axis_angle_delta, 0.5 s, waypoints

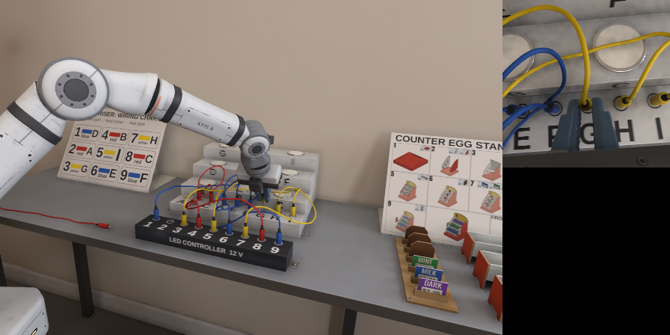R 653 430 87, 19 50 -84, 94 -34 0, 11. Base. Camera 584 -418 427, 4 96 -29, 100 -3 3

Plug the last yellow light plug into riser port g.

position: 0.1 0.1 -2.3; gripper: 0.0
base: 0.0 0.0 0.0
